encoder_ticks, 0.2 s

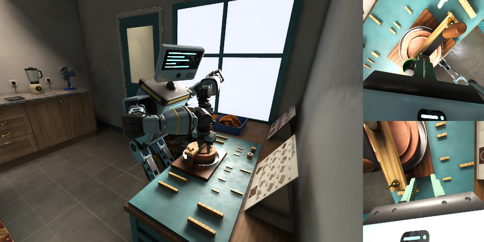R joints 129 53 -96 105 -74 80 -39, 499 -225 194, 0 26 -97, 100 0 0, 36. L joints 151 7 -104 102 -66 63 30, 417 -80 260, 13 -22 -97, -87 -50 0, 3. Torso joints 393. Base. Camera 800 -944 651, -49 79 -35, 85 53 1
3513,2653,961,3244,1212,2958,1603,36,3769,2131,867,3214,1293,2764,2387,3,393,0,0,2048

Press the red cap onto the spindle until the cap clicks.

3513,2653,961,3244,1212,2958,1603,36,3767,2130,866,3214,1292,2763,2388,7,393,0,0,2048
